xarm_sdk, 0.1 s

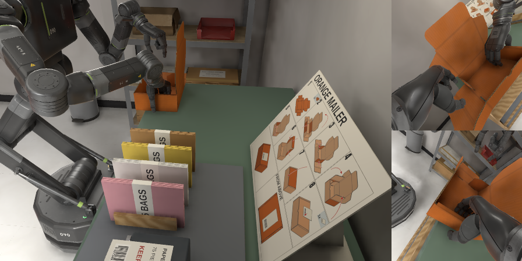R 449 -92 839, 0 -3 -100, 1 100 -3, 52, tips 15 14 124, 21 82 125, 4 80 125, -12 81 122, -27 83 110. L 415 139 951, 20 -14 -97, -91 34 -24, 29, tips 15 -17 124, 15 -78 125, 6 -43 74, -10 -40 66, -22 -39 59. Base. Camera 699 -1024 1370, -8 82 -56, 99 11 1
right.set_servo_cartesian([448.9, -92.0, 838.6, -178.0, -0.1, 179.2])
right.set_gripper_position(462)
right.move_thumb(14.7, 13.6, 124.5)
right.move_index(21.3, 81.7, 125.4)
right.move_middle(4.0, 79.8, 125.3)
right.move_ring(-12.3, 80.7, 121.6)
right.move_little(-27.4, 83.0, 109.6)
left.set_servo_cartesian([415.2, 138.6, 950.9, -166.2, -3.1, -111.4])
left.set_gripper_position(257)
left.move_thumb(14.8, -16.6, 124.1)
left.move_index(15.0, -77.8, 125.4)
left.move_middle(6.1, -43.3, 74.0)
left.move_ring(-10.2, -40.0, 66.0)
left.move_little(-21.6, -38.7, 58.8)
base.move(0.0, 0.0, 0.0)

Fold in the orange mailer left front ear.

right.set_servo_cartesian([447.2, -92.6, 832.4, -177.2, -0.3, 179.3])
right.set_gripper_position(492)
right.move_thumb(14.8, 14.2, 124.4)
right.move_index(21.6, 86.0, 125.5)
right.move_middle(4.1, 81.7, 126.3)
right.move_ring(-12.2, 80.1, 121.7)
right.move_little(-27.3, 82.3, 109.5)
left.set_servo_cartesian([398.2, 168.4, 944.1, -165.1, -15.7, -108.6])
left.set_gripper_position(322)
left.move_thumb(14.8, -11.4, 124.1)
left.move_index(15.0, -82.4, 125.4)
left.move_middle(6.0, -43.3, 73.7)
left.move_ring(-10.2, -39.8, 65.3)
left.move_little(-21.2, -38.8, 58.7)
base.move(0.1, -0.1, 0.0)
